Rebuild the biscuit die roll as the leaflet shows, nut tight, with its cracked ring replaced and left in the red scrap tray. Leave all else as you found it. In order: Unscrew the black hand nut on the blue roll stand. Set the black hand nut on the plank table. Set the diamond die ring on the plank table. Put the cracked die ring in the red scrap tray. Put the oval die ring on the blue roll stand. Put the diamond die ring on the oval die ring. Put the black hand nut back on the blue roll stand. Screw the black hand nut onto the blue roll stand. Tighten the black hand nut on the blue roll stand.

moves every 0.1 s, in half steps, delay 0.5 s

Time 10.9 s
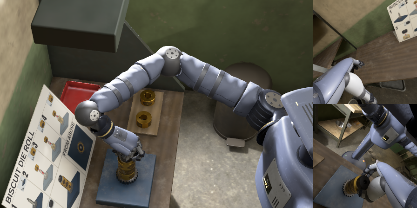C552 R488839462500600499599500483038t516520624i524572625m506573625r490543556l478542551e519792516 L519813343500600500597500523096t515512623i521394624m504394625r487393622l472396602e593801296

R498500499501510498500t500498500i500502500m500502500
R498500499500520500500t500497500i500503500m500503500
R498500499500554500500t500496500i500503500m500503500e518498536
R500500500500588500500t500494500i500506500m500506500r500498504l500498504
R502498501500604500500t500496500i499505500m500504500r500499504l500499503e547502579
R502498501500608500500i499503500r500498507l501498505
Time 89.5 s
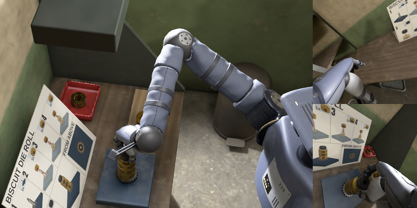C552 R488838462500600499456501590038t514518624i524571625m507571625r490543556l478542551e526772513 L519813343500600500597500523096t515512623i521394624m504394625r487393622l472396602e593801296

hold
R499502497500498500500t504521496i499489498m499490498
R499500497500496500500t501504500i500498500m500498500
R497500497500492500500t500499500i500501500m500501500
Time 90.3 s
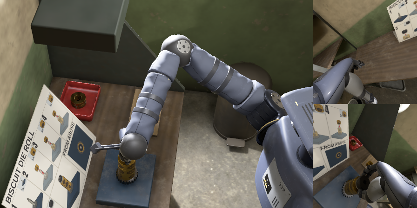C552 R488838462500600500490500600039t514518624i524572626m506572626r490543556l478542551e524770505 L519813343500600500597500523096t515512623i521394624m504394625r487393622l472396602e593801296

R502498501499388502500t501498500m500505499r500498506l501498505e541512589
R500500500500388500500m500502500r500499504l501499503
R500500500500388500500l501499506
R502500501500390500500r500498503e555552595
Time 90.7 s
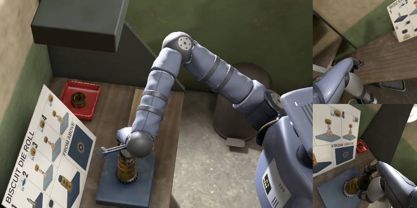C552 R488839462501600500462500593045t514515624i524576626m506576626r490543556l478542551e525770509 L519813343500600500597500523096t515512623i521394624m504394625r487393622l472396602e593801296

R502498501498394499500r500498503l500499504
R500498500498402499500r500499503
R499498502497410501500e536546548
R499500502497414501500r500501501
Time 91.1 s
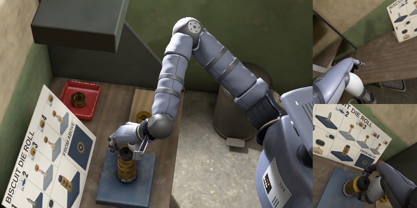C552 R488838462500600500406500535054t515512624i524581626m506581625r490541561l478540555e533772526 L519813343500600500597500523096t515512623i521394624m504394625r487393622l472396602e593800296

R499500502498416499500r500501501
R497500501498416499500r500501501
R498500499498414499500
R500500500500412500500
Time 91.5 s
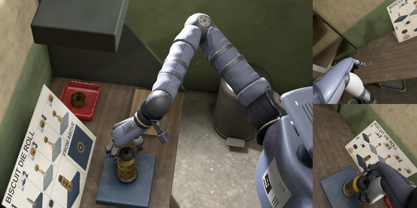C552 R488838462500600501408501461054t515512624i524581626m506581626r490539564l478539559e543783544 L519813343500600500597500523096t515512623i521394624m504394625r487393622l472396602e593801296

R500500500500410500500
R500500500500400500500e449504457
R500500500500392500500
R499500497500388500500
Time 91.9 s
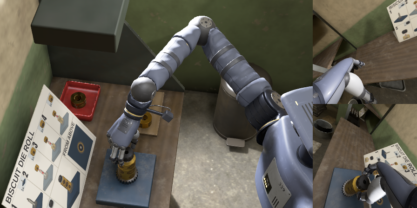C552 R488838462500600500442500419054t515512624i524581626m506581626r490540565l478539560e546790548 L519813343500600500597500523096t515512623i521394624m504394625r487393622l472396602e593800296

R499500497501386498500e433494417
R500500500501386498500
R500500500502390501500
R500500500502398501500e460496425
